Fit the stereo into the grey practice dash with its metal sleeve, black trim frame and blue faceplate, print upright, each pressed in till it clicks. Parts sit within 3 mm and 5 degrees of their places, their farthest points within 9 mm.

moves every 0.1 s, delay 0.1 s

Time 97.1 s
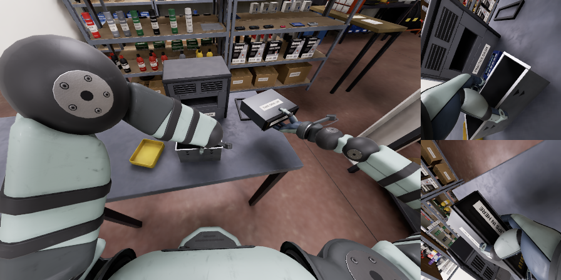C553 R568594362453472584484596523047t513525603i525585605m504585605r489585603e622573254 L486617335483598493510494401059t512491606i517421607m503419606r489419602e463517281

Lt501488499i500513500m500505500r500504500
Lt501485497i500513499m500506499r500505500
Lt501482497i500513499m500506499r500505500
Lt502480496i500516498m500508499r500506500
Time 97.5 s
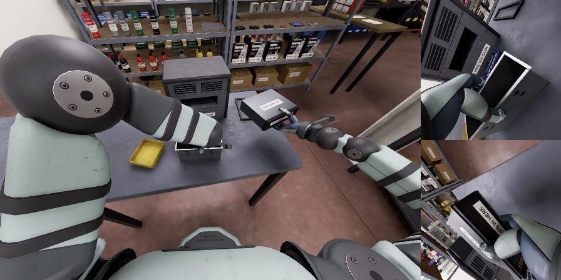C553 R568594362453472584484596523047t513525603i525585605m504585605r489585603e622573254 L486617335483598492510494401051t513489605i517426606m503425605r489424602e463517281

Lt502477495i500518498m500510499r500504500
Lt501476494i500518498
Lt501474494i500518498r500504500
hold
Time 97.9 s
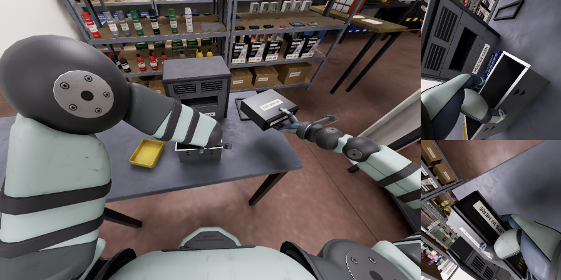C553 R568594362453472584484596523047t513525603i525585605m504585605r489585603e622573253 L486618335483598492510494401049t513489604i517428606m503427605r489426602e463517280

Lt501472494i500519498m501509499
L499498499t501471493i500520498
Lt501470492i499521497m501510499r501504500
Lt501469492i499521497
Lt501468491i499522497r500505500
Lt502467490m500511498
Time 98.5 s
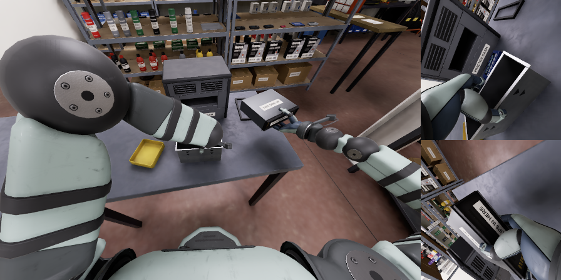C553 R568594362453472584484596523047t513525603i525585605m504585605r489585603e622573253 L486617335483598492510494401049t513488604i517428606m504427605r490426602e463517280

L498493498501499496500t502466490i500523496
L497484498501496490500
L496475499502493483500
L494467501502492477500t501465489i500524496m500512498
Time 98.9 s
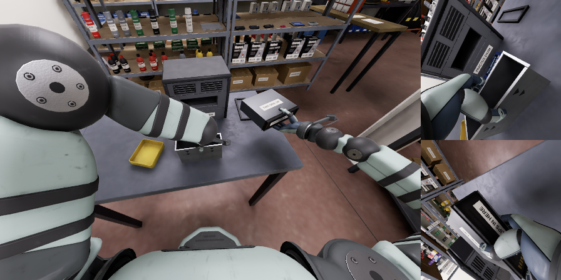C553 R568594362453472584484596523047t513525603i525585605m504585605r489585603e622573253 L486613335493599493513494401049t513488604i517428605m503427605r489426602e458515280

L493466504502492473500
L493468506503491472500
L494474507503490472500
L495481507503490472500
